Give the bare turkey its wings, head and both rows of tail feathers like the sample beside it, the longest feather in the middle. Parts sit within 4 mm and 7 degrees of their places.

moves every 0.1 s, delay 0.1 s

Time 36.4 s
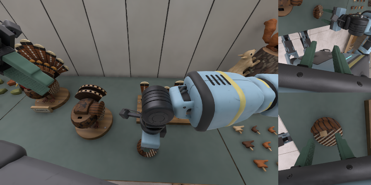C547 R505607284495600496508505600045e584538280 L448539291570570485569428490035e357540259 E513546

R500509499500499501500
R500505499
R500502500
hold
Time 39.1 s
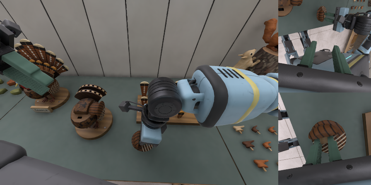C547 R500598285478597493503508600015e589538278 L448539291570570485569428490035e357539259 E513546

R482478506500497518500 L502504501501503498500
R482478506501497519500 L504507502503506496530
R483479506501497519500 L506512504506511493500
R483478505501497518500 L508516506509515490536
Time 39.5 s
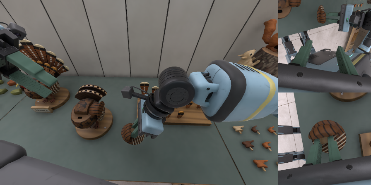C547 R491588287449586490495509600015e595545276 L450542292572567483565426483067e357540259 E513546

R483478506501497518500 L509517507514520488500
R483477506501497518500 L509517506519524486526
R483477506501498518500 L509517505523525484500
R483477506501498518500 L509517505524524484500
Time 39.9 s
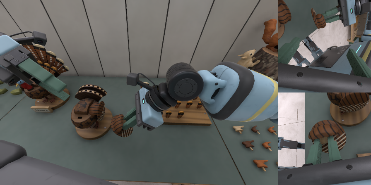C547 R483578289429569488489505599015e596553275 L453549295577559475541425448110e357543260 E513546

R484477505501499518500e500518498 L509516505523522484500
R485478504501500517500e499517498 L509516505520519485500
R488481504500500515500e498516498 L511517504516516486500
R490484504500500512500 L512516503512513488500
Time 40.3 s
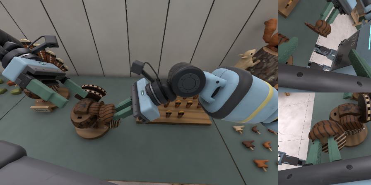C547 R476568291414549488487501599015e595560274 L457556297581551470506443418110e358545263 E513546

R493489503500500509500 L511514501507508492500e504504508
R495492502500500507500 L509510499503503496500e502501504
R497496500 L506505498501501498500e502500503
L503502500
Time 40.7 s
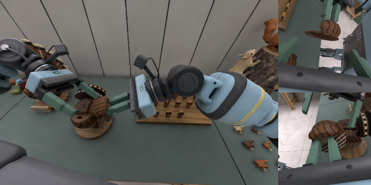C547 R474563293408538488487500599015e594563274 L462562298582546466492451413110e360547266 E513546

R499499500
L500500500
R500500500
hold
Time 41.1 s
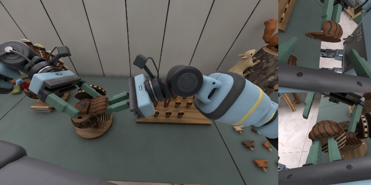C547 R473563293408538488487500599015e594563274 L462562298582546466492451413110e360547266 E513546

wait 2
L503501500
L508503499
L514505498499500499500
L518507497499500498500
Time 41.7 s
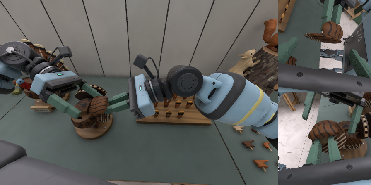C547 R473563292408538488487500599015e594563274 L464563298582546466492451413110e361548268 E513546

L517507496
L513506496500500499500
L509504497
L505502497
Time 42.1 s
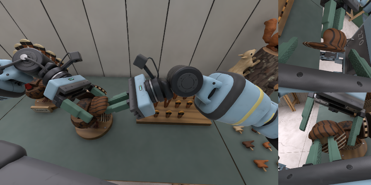C547 R473563292408538488487500599015e594563274 L471566296583544466491450414110e363549271 E513546

L502501498
hold
hold
L500500500500500500460
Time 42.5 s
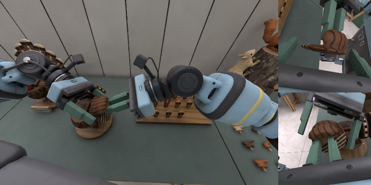C547 R473563293408538488487500599015e594563274 L472566296583544466491450414110e363550271 E513546

L500500500500500500460
L500500500500500500460
L500500500500500500460
L501499499500500500490
